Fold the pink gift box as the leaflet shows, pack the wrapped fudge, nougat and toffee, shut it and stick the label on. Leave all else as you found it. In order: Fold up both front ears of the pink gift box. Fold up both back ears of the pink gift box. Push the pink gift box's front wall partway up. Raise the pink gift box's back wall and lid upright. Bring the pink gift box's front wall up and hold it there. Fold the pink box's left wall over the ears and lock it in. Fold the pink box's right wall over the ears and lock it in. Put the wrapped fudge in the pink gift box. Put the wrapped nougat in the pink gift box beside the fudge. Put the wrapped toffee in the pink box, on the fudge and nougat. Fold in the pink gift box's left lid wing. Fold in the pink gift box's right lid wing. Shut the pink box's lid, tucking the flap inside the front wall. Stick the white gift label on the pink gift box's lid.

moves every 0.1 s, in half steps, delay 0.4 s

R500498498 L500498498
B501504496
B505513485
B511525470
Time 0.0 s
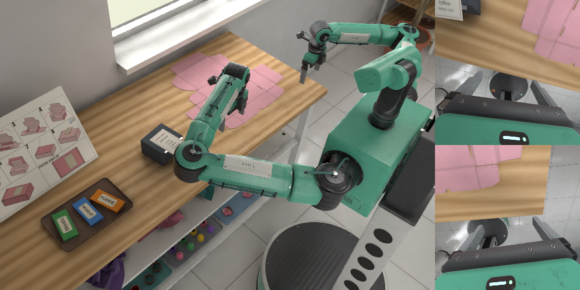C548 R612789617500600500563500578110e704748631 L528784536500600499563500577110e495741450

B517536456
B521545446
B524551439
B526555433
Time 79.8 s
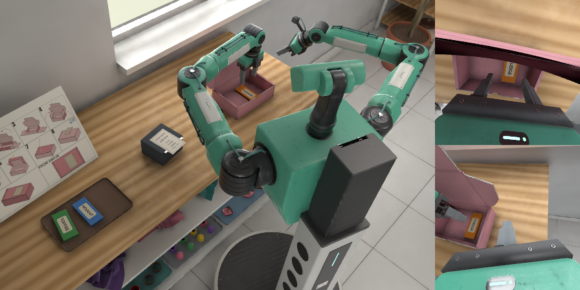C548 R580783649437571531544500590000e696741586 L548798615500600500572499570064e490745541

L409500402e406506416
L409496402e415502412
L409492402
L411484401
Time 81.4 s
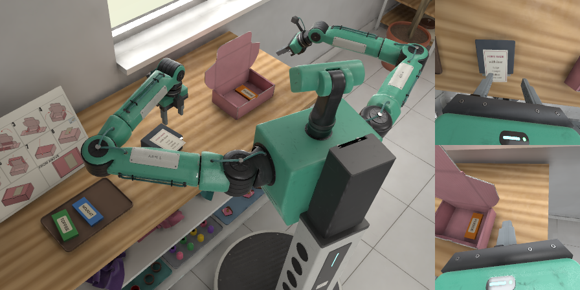C548 R580783648437571531544500590000e697742586 L472782532501600501571499571064e429744455

L415502402500498500500
L414504399
L418510400
Re500500502 L417520402e546514414
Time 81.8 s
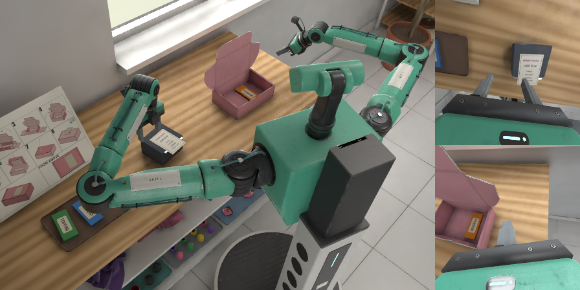C548 R580783648437571531544500590000e696742586 L453782511500600500570499571064e431748425

L420536407
L422548409500498502500
L426558410
L427564412498498502500
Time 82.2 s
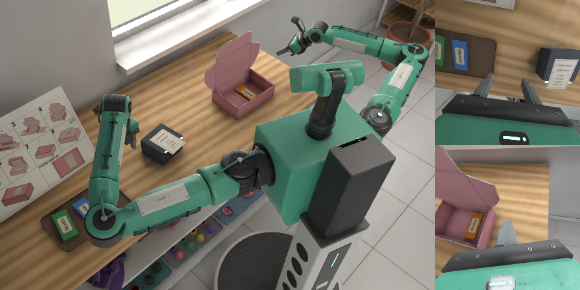C548 R580783648437571531544500590000e696742586 L437783492501600501570499572064e440750401

L429566415e532504464
L433566422500498502500
L453566445
L479560473
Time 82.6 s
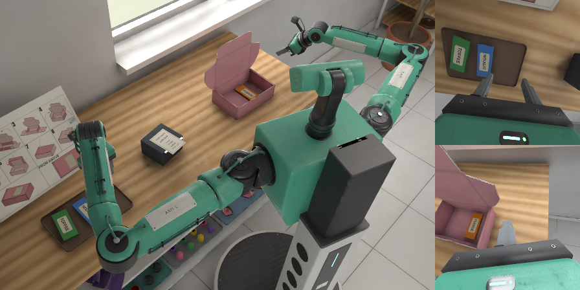C548 R580783648437571531544500590000e696742586 L418795470501600500569499572064e451752385

L496536491
L500510498
hold
hold
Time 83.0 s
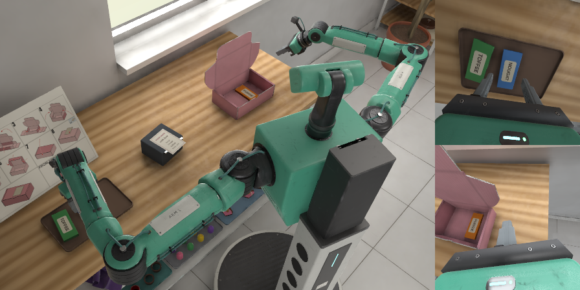C548 R580783648437571531544500590000e696742586 L406810456501600500568499573064e457752378

hold
hold
L506498501
hold
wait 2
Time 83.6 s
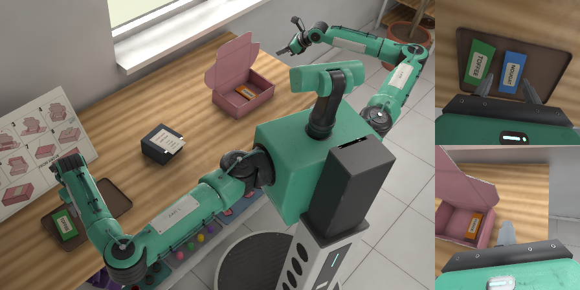C548 R580783648437571531544500590000e696742586 L405813455500600500568500573064e457752378

L501514504500502500500
L502530509
L503534507500502500500
L502528500e497506505
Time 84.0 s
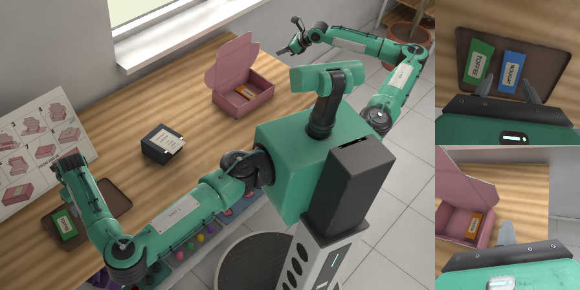C548 R580783648437571531544500590000e696742586 L406813456500600500568500573064e457752378

L500516498
L500510498
hold
hold
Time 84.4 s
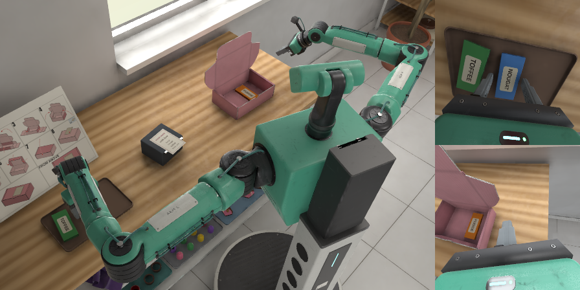C548 R580783648437571531544500590000e696742586 L406819457501600500569500572064e456751379

L502498498500500500478
L502498498
hold
hold
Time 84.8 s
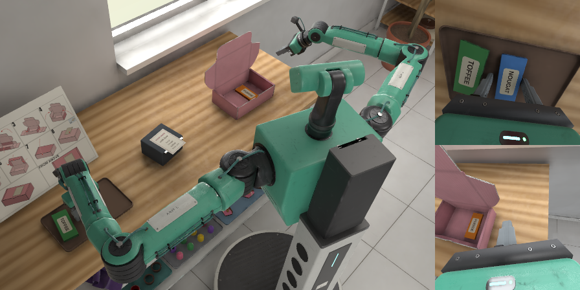C548 R580783648437571531544500590000e696742586 L406821457500600500569500572064e456752379

hold
hold
L502498500500500500490
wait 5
L500466498
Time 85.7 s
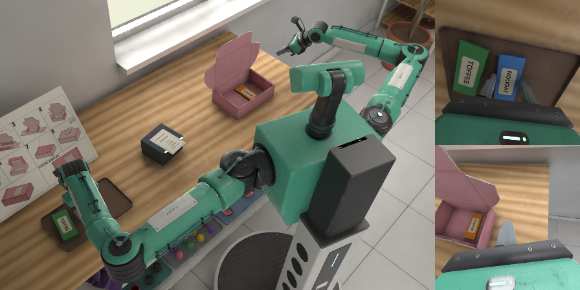C548 R580783648437571531544500590000e696742586 L406821457501600500569500572049e456752379

L505434503
L525412524
L547406549e484506517
L564416571e470506532
L574428584500502500500e461500545
L581434589e455496556
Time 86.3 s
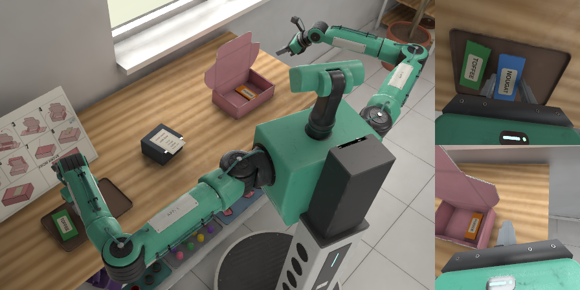C548 R580783648437571531544500590000e696742586 L407812458500600500569500572049e456752379

L581436587e451494565
L583442590e448492577
L584448594
L586464595500502498500
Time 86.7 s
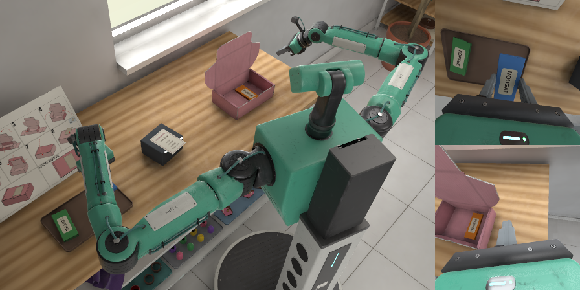C548 R580783648437571531544500590000e696742586 L420795474500600500570500572049e451752385

L589474597
L589486597
L591494600
L591498600
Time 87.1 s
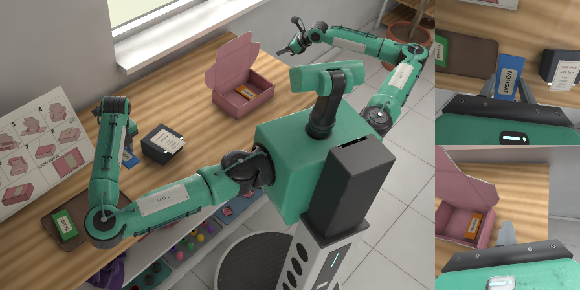C548 R580783648437571531544500590000e696742586 L438784494500600500570500572049e441751400

L589498599e481478633
L589498599502502500500
L591498600
L589504599
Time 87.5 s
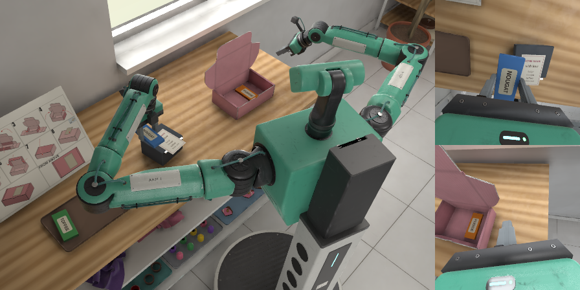C548 R580783648437571531544500590000e696742586 L457781515500600499570501571049e431747425

L587510597
L587520597e530492632
L585526597502502498500
L584532594
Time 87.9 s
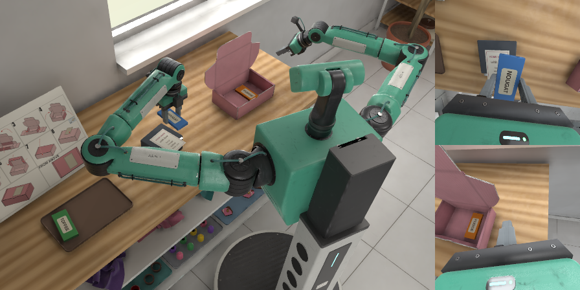C548 R580783648437571531544500590000e696742586 L476782537500600499571501570049e429743455

L584538594
L584536594
L586530595500502500500e570512610
L588524595e579506605
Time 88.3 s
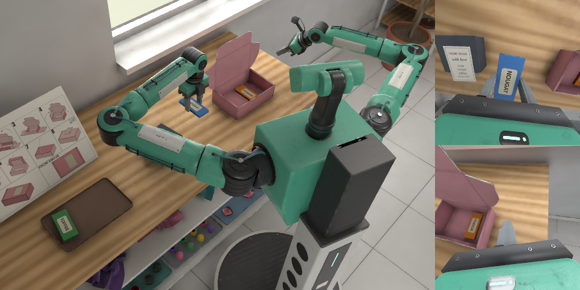C548 R580783649437571531544500590000e696742586 L495786558500600500571500570049e435742483

L588518595e587502599
L588512593
L587508591
L574506576
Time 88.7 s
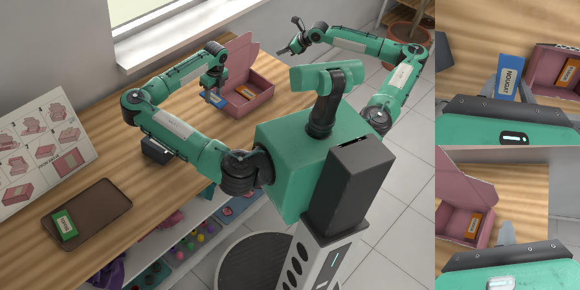C548 R580783649437571531544500590000e697742586 L514794579500600499572501569049e448744508

L551504556
L524500530
hold
hold
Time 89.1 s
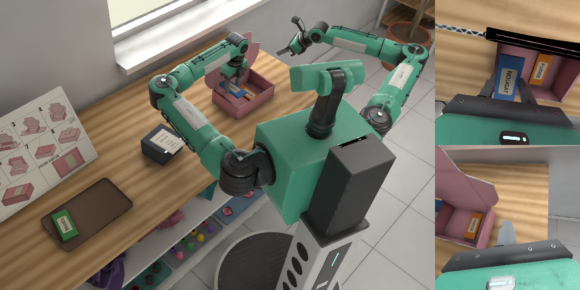C548 R580783649437571531544500590000e697742586 L533797599500600498572501569049e468745528

L497498497
hold
hold
L497498497
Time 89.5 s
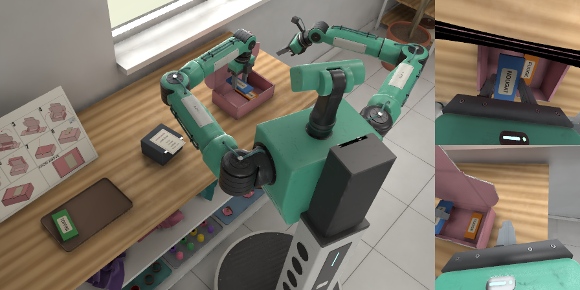C548 R580783649437571531544500590000e697742586 L538797605500600499572500569049e477746534

L495498495
hold
hold
L498498498
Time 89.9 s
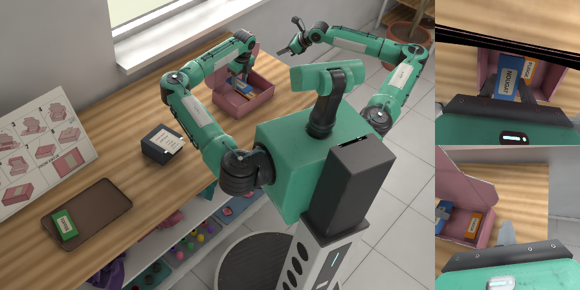C548 R580783649437571531544500590000e697742586 L538797605500600499572500569049e477746534

hold
L498508498
L496524499e503510503
L496544499e500518500
L496560499
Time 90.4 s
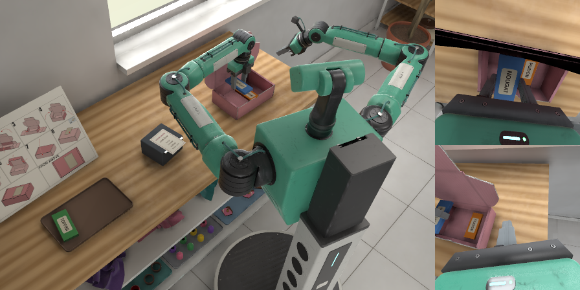C548 R580783649437571531544500590000e697742586 L538798604500600499572500569049e476746534

L496568499
L498574500
L500558498
L501538496
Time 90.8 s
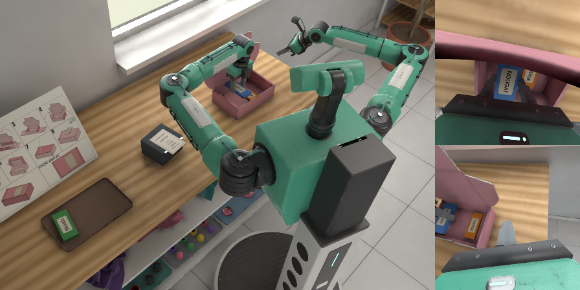C548 R580783649437571531544500590000e697742586 L537805605500600499572500569049e476748534

L498518498
L498510498
L498504498
hold
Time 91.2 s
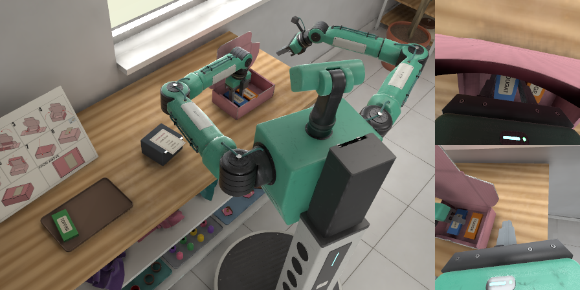C548 R580783649437571531544500590000e697742586 L537819605500600499572500569049e477757534

L498498498502500500510
hold
hold
hold
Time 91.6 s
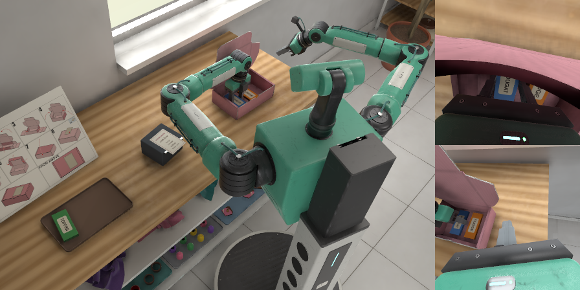C548 R580783649437571531544500590000e697742586 L537821605500600500572500569049e477758534

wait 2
L500468498e505480505
L501434496e500460502
L501398496
L496384491500500500505
L472398469
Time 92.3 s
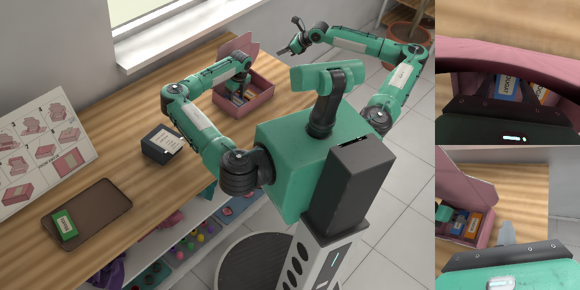C548 R580783649437571531544500590000e697742586 L537821605500600500572500569059e476758534

L444430439
L422464417e418486437
L412486405e410494423
L411496403e414500416
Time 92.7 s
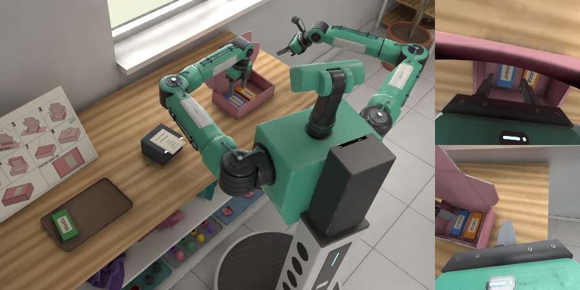C548 R580783649437571531544500590000e697742586 L537802604500600501572500569064e475748533

L411494401e415502403
L411488401498502500500e425500402
L411482401498504500500e432500397
L411476403498504500500e438500390
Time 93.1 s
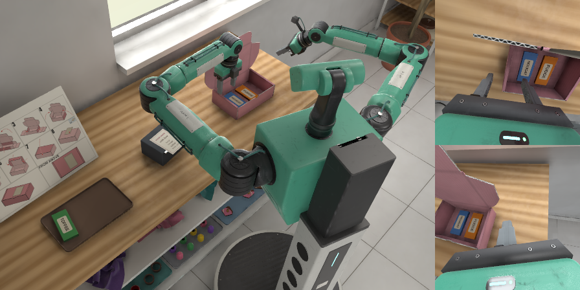C548 R580783648437571531544500590000e696742586 L522793589500600501572500569064e459743520

L411474403498504500500e445500386
L411474403498504500500e454496381
L411476401498504500500
L411478401498504500500
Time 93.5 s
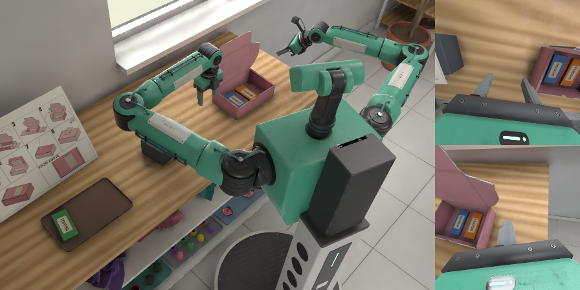C548 R580783649437571531544500590000e697742586 L503790568500600501573500568064e442743498

L411482403
L411488401498502502500
L409494400498504502500
L409498400
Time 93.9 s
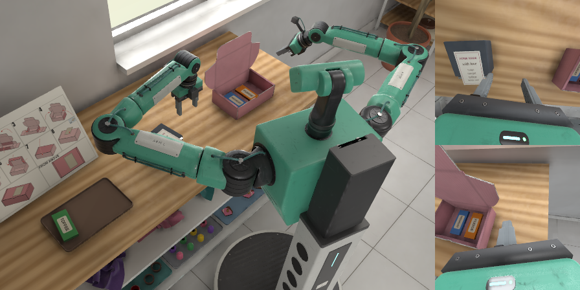C548 R580783648437571531544500590000e697742586 L484785548500600501575499566064e431743472

L411500401500502500500
L411500401500502500500
L411498401
L413500403498502502500
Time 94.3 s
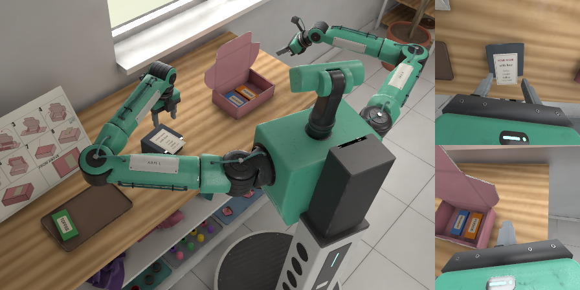C548 R580783648437571531544500590000e697742586 L465782527500600500577500564064e429745443

L412500405
L412502405500502502500
Re500500502 L413506403500504502500e541512425
L415514403
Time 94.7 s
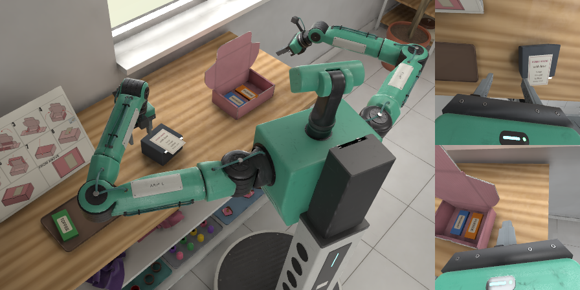C548 R580783648437571531544500590000e696742586 L446782506501600501578499563064e434749416

L416526406500502500500
L418540408498504500500
L419550411498504502500e531506462
L422556415500504502500e528508467
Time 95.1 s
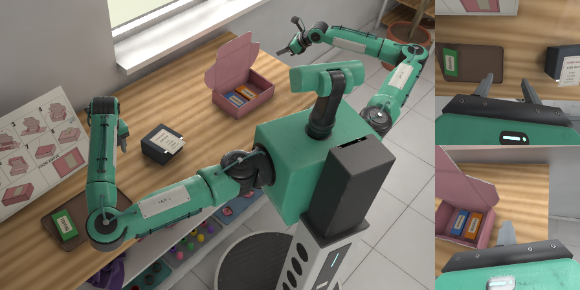C548 R580783648437571531544500590000e696742586 L429782488500600500579500562064e443751396

L422558415e525502471
L423560413500504502500e519500480
L429560421e511498488
L450562448500502502500e502502498
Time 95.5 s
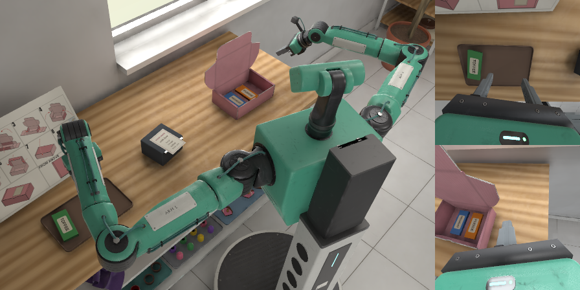C548 R580783648437571531544500590000e696742586 L408791466501600500581499559064e451753385

L475560474
L493536494
L500512500
hold
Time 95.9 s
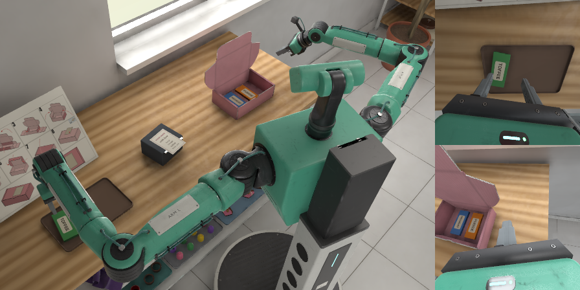C548 R580783648437571531544500590000e696742586 L394802449501600500582499557064e456753380

hold
hold
hold
L504496501
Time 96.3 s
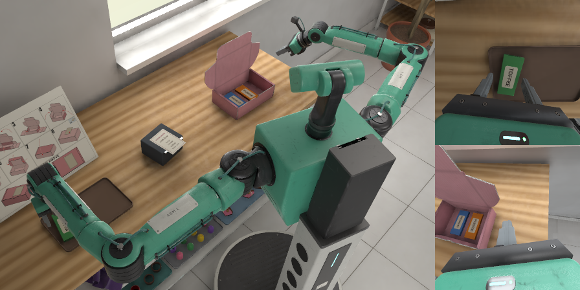C548 R580783648437571531544500590000e696742586 L388812444501600500582499557064e456753380

L506496501
hold
hold
hold
L507516497500502500497
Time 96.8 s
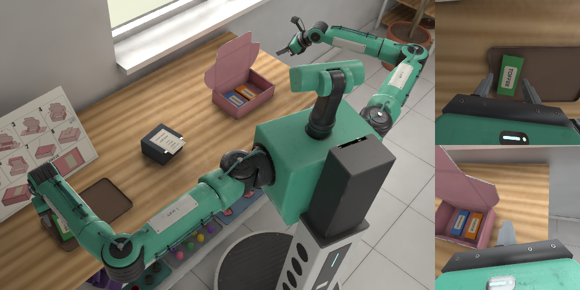C548 R580783648437571531544500590000e696742586 L389812444500600500582500557064e456753380

L509534496
L507536497
L504526499
L502516500
L502510498
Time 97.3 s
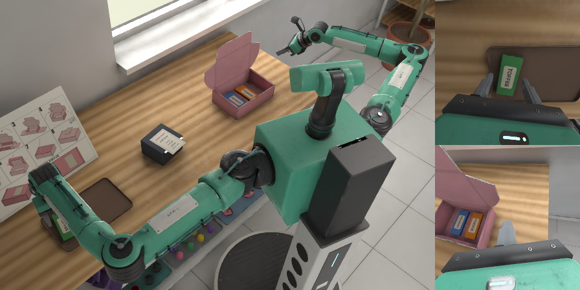C548 R580783648437571531544500590000e696742586 L389814444501600500583500556061e456753380

hold
L500498498
L500498498500500502481
hold
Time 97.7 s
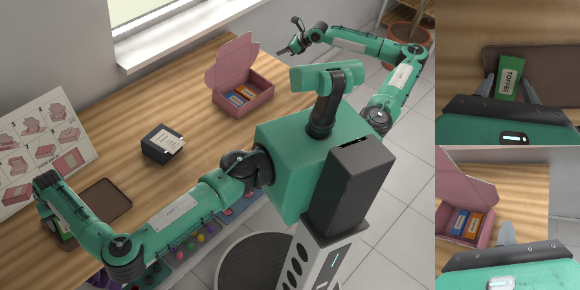C548 R580783648437571531544500590000e696742586 L390820444501600500583500556061e456753380

hold
hold
hold
hold
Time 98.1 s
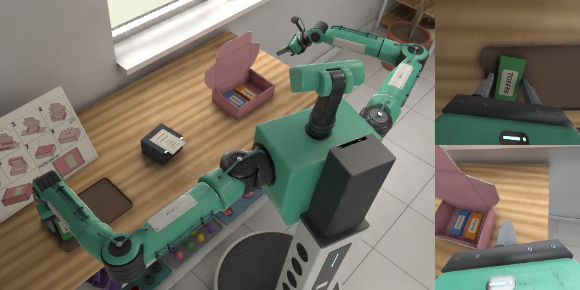C548 R580783648437571531544500590000e696742586 L390821444500600500583500556054e456753380

L502498498500500500490
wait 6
L500498498
hold
hold
hold
L502468498
L507436504
L527414524e500504500
L548408550500498500500e495506505
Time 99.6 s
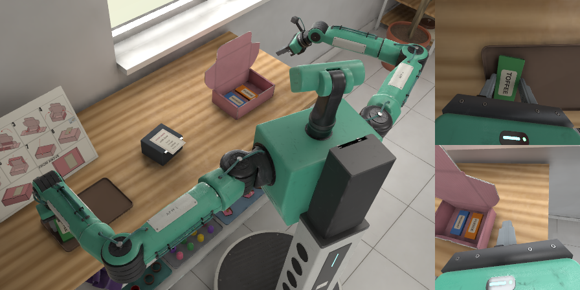C548 R580783648437571531544500590000e696742586 L390821444500600500583500556049e456753380

L566418572500496500500e487502513
L578432585500496498500e479498522
L583440590500496498500e473498529
L584442592e464498541
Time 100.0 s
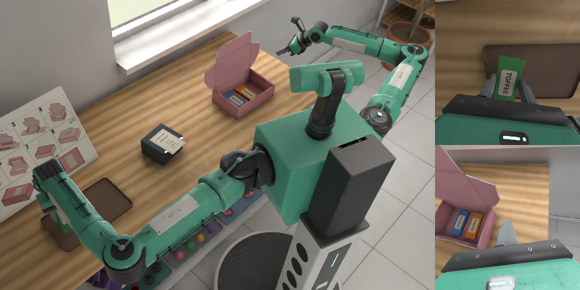C548 R580783648437571531544500590000e696742586 L393808447500600500583500556049e457753379

L586442593500496498500e461498547
L586446593
L588456595502496500500
L589468597502496500500
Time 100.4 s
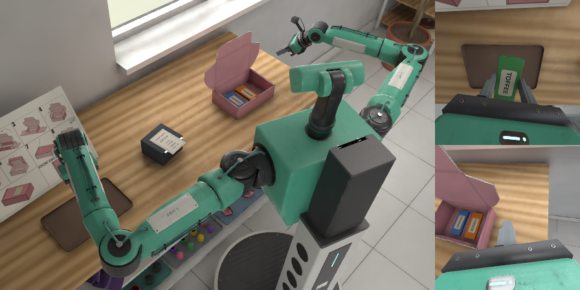C548 R580783648437571531544500590000e696742586 L409793465500600500581500559049e453753383

L591480598
L593490600500498498500
L593496598
L593498598500498498500e463484615
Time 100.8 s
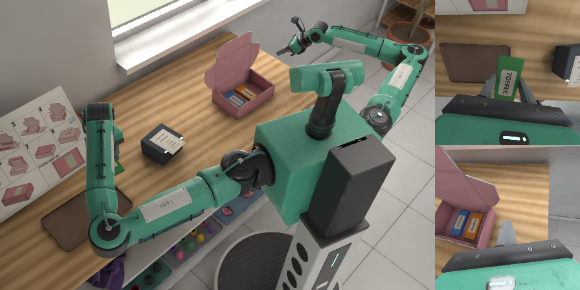C548 R580783648437571531544500590000e696742586 L425784483500600500579500561049e444751394

L591498598500496498500e468480620
L593496598
L593498600502498500500
L591498600502498500500
